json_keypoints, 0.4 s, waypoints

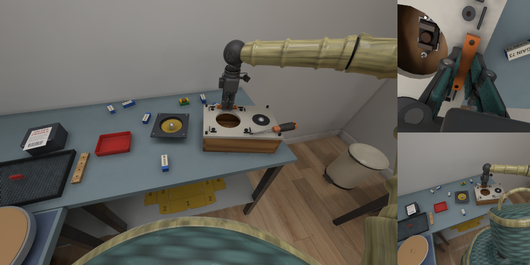R 750 -94 124, -1 0 -100, 100 2 -1, 17. Base. Head 3 46. Camera 131 4 568, 69 4 -72, 6 -100 0
{"arm": {"points": [750.4, -94.6, 244.2, 731.1, -94.8, 124.3, 768.2, -94.0, 124.0]}, "base": [0.0, 0.0, 0.000], "head": [0.058, 0.802]}

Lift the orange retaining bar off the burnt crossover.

{"arm": {"points": [750.1, -94.8, 241.9, 722.8, -95.3, 122.1, 776.1, -94.3, 121.8]}}
